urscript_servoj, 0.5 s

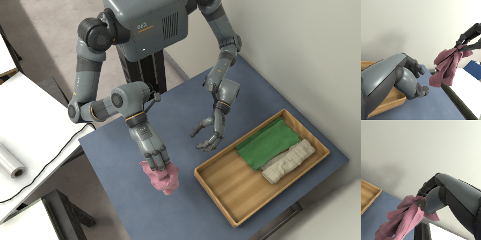R joints 16 37 -8 135 14 -87 37, 563 -251 1149, 38 -1 -92, 92 -7 38, 1, tips 18 42 121, 24 58 124, 6 60 125, -13 52 121. L joints 17 26 -38 118 38 -41 65, 520 -87 1035, -11 -88 -46, -99 15 -5, 35, tips 17 -21 123, 26 -73 125, 6 -73 125, -15 -73 121. Torso joints 715. Base. Camera 863 -362 1938, -43 26 -87, 54 84 -1
servoj([0.2824, 0.6431, -0.1417, 2.3509, 0.2395, -1.5098, 0.6427]) # right
rq_move(253) # right
set_thumb([0.018, 0.042, 0.121]) # right
set_index([0.024, 0.058, 0.124]) # right
set_middle([0.006, 0.060, 0.125]) # right
set_ring([-0.013, 0.052, 0.121]) # right
servoj([0.3010, 0.4537, -0.6718, 2.0602, 0.6703, -0.7180, 1.1379]) # left
rq_move(162) # left
set_thumb([0.017, -0.021, 0.123]) # left
set_index([0.026, -0.073, 0.125]) # left
set_middle([0.006, -0.073, 0.125]) # left
set_ring([-0.015, -0.073, 0.121]) # left
set_torso([0.715])
set_base([0.000, 0.000, 0.0000])

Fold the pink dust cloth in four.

servoj([0.4374, 0.6663, -0.1269, 2.4074, 0.3118, -1.6257, 0.6590]) # right
rq_move(255) # right
set_thumb([0.020, 0.062, 0.112]) # right
set_index([0.023, 0.042, 0.118]) # right
set_middle([0.006, 0.049, 0.120]) # right
set_ring([-0.013, 0.053, 0.121]) # right
servoj([0.3144, 0.4174, -0.6406, 2.0076, 0.7791, -0.6426, 1.1419]) # left
set_middle([0.006, -0.073, 0.124]) # left
set_base([0.000, 0.000, -0.0001])
